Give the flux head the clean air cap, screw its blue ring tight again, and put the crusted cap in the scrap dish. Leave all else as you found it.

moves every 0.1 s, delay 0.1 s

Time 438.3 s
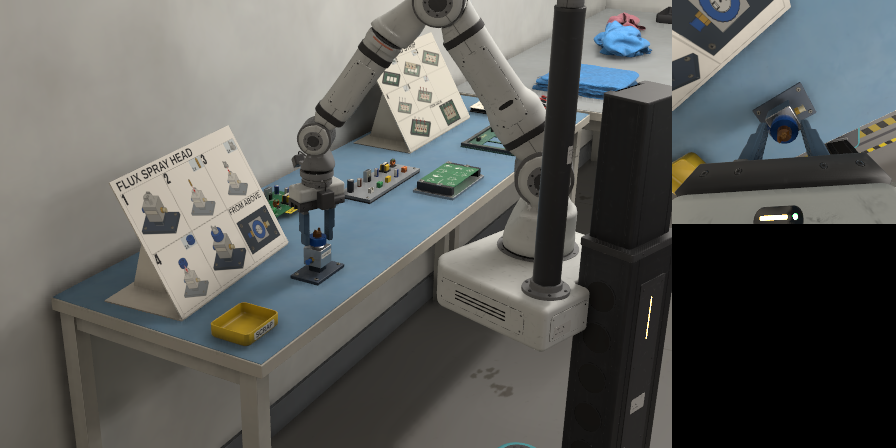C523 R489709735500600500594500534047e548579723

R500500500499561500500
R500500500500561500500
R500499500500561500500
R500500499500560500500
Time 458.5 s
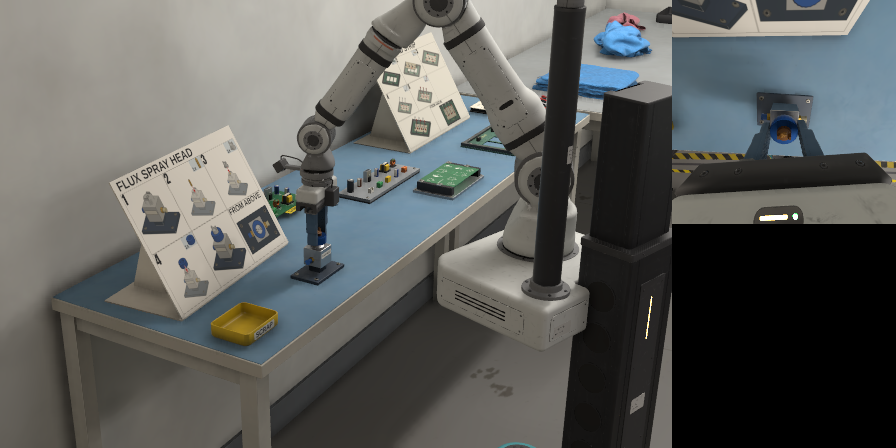C523 R489709735500600500537500593038e548579723

hold
R501500500500501500510
R501500500500501500509
hold
hold
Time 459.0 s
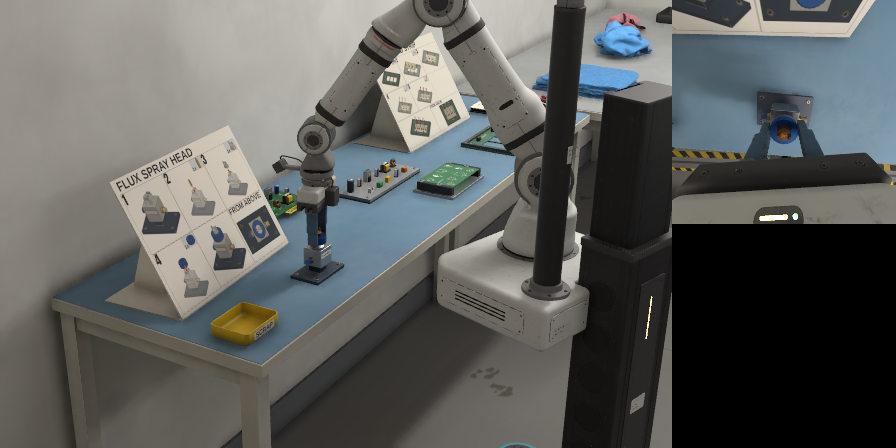C523 R489709734500600500537500593047e548579723

R500499500500504500500
R500499500500523500500
R500499500500545500500
R499500500499558500500
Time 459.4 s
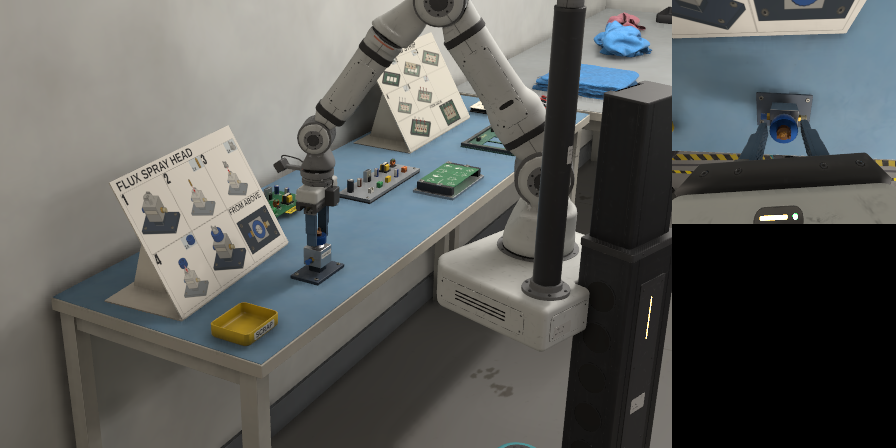C523 R489708735500600500563500578047e548579723

R499500500499560500500
R500500500500560500500
R501500500500560500500
R500500499500561500500
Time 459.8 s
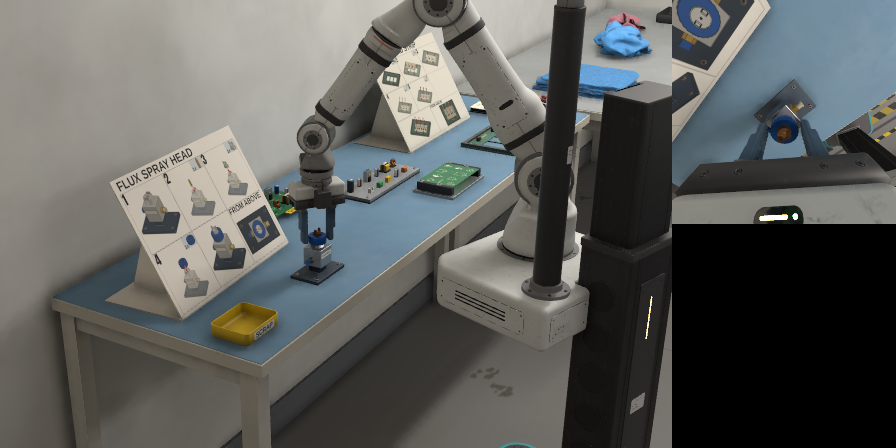C523 R489708734500600500600500506047e548579723

R500500500500561500500
R500500500500561500500
R500500500499560500500
R500499500499560500500
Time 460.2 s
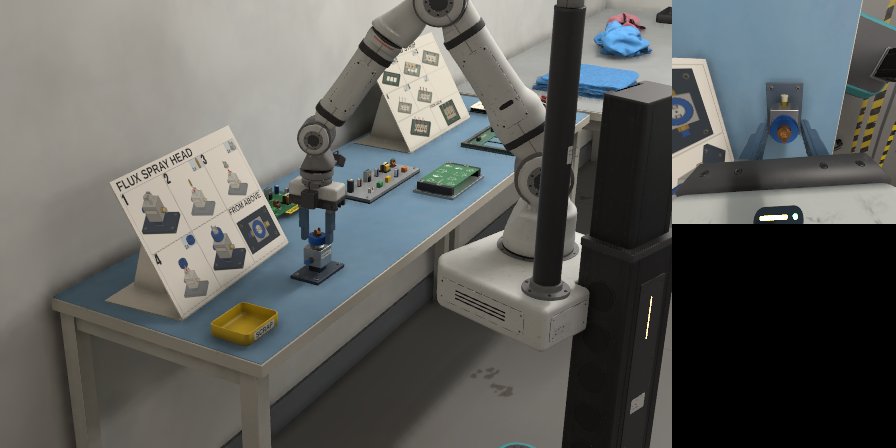C523 R489709734500600500571500430047e548579723

R500500500500561500500
R500500500500561500500
R500500500499561500500
R500499500499560500500
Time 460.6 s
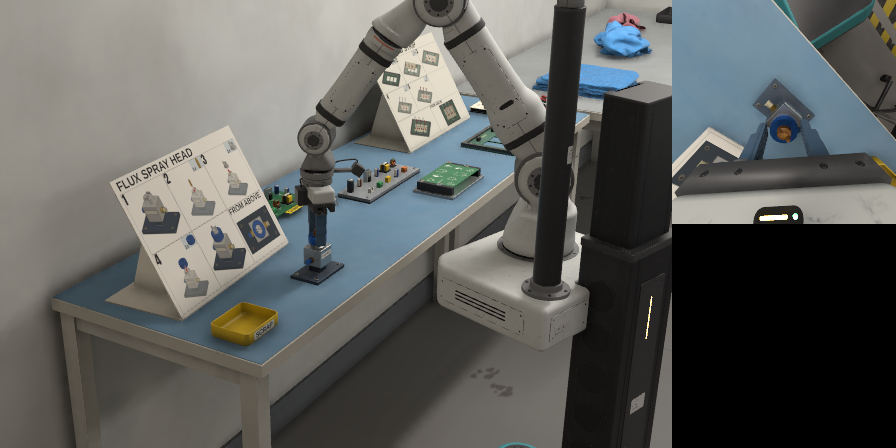C523 R489709734500600500495500400047e548579723

R501500500499560500500
R500500500500560500500
R500500500500561500500
R500499500499561500500
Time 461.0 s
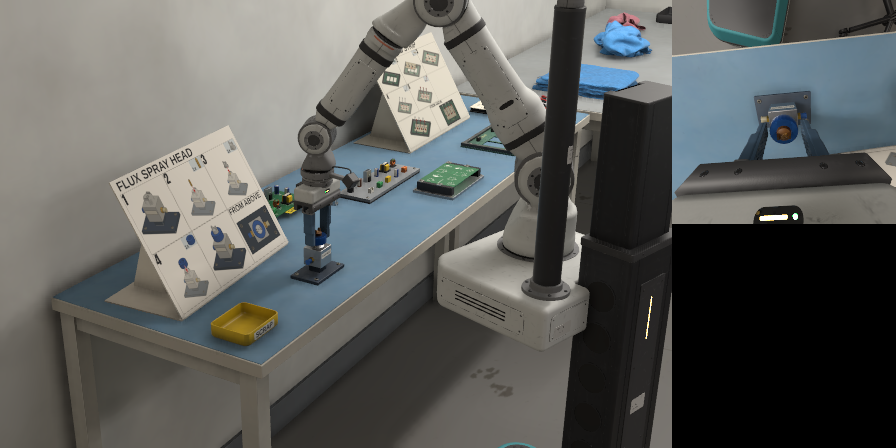C523 R489709735500600500430500429047e548579723

R501500499499561500500
R500500500499560500500
R500500500500560500500
R500499500500560500500
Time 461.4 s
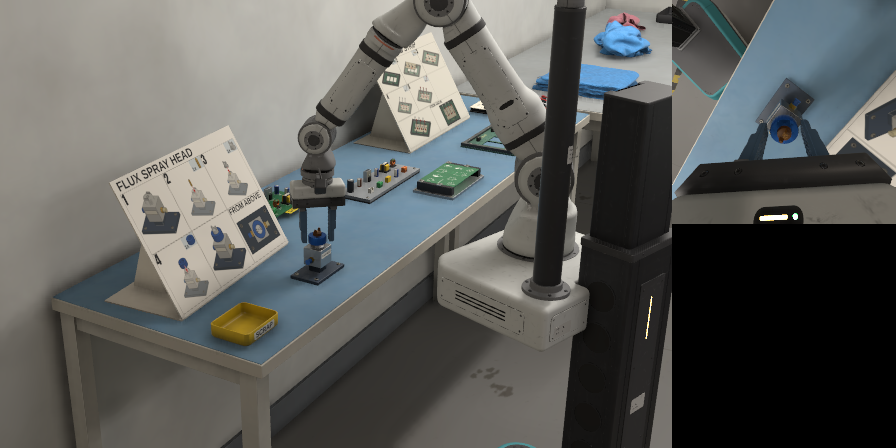C523 R489709734500600500400500505047e548579723

R500500500500561500500
R500500500499561500500
R500500500499557500460
R500499500500538500460
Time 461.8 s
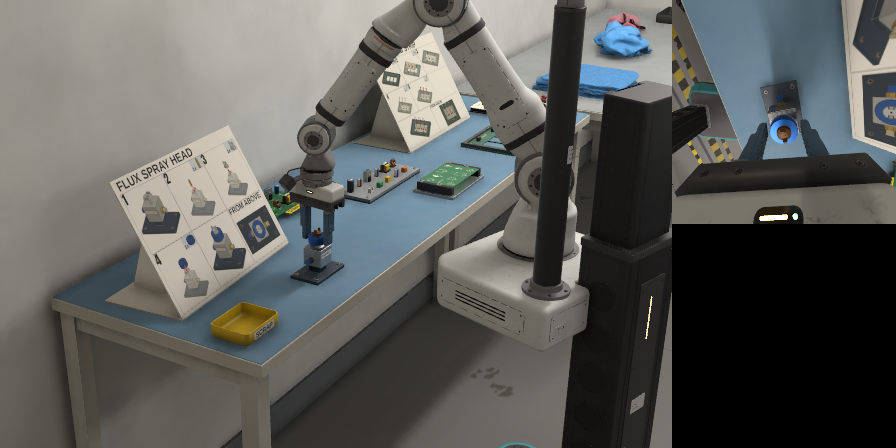C523 R489709734500600500437500577047e548579723

R500500500500518500460
R500500500500504500460
hold
hold
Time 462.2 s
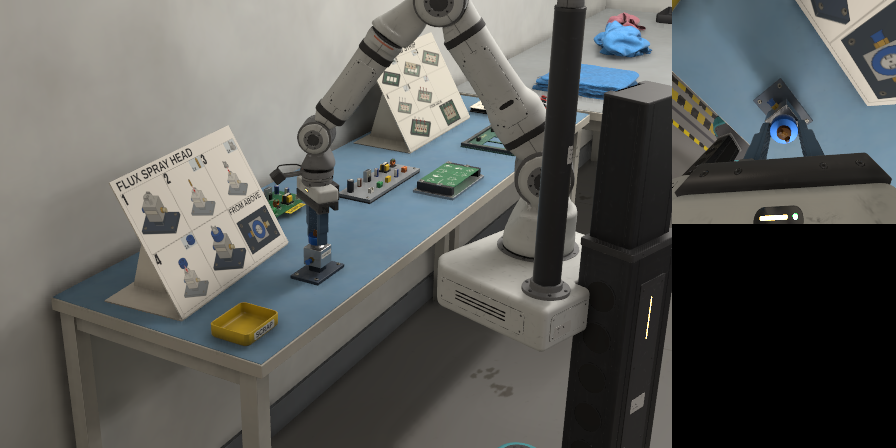C523 R489708734500600500458500591038e548579723

R500500500500500500500
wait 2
R500500500500477500500
R500500500500454500500
R500500500500440500500
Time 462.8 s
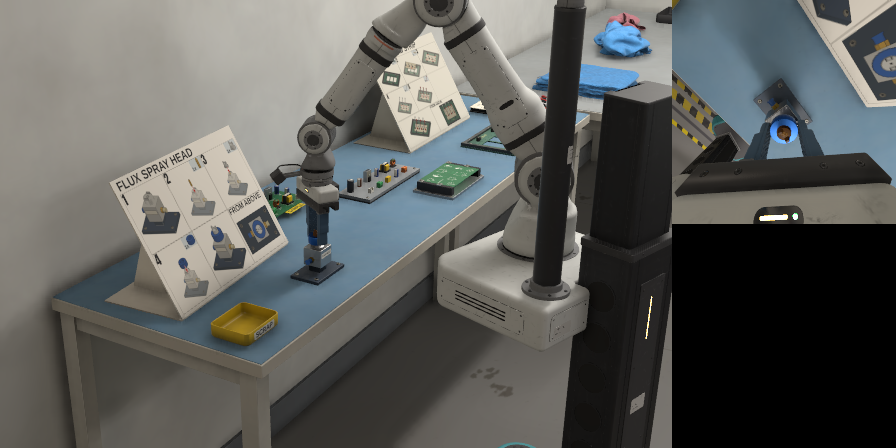C523 R489708734500600500441500581038e548579723

R500500500501440500500
R500500500501439500500
R500500500501439500500
R500500500500439500500
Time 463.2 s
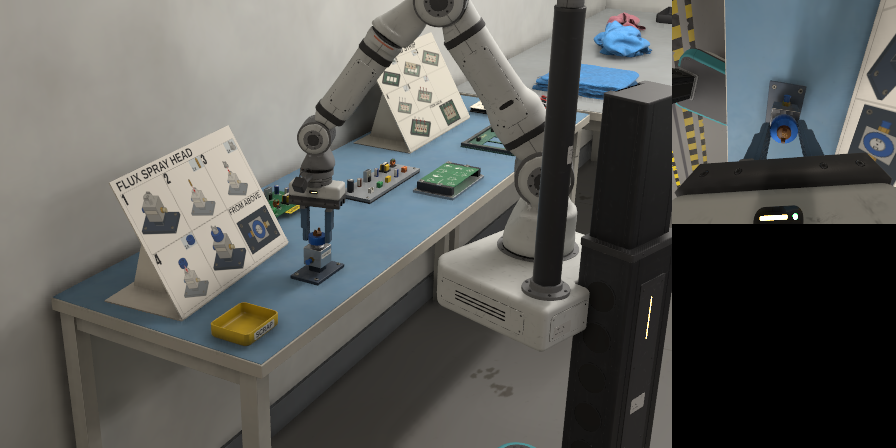C523 R489708734500600500400500500038e548579723

R500500500500440500500
R500500500500440500500
R500500500500439500500
R500500500500439500500
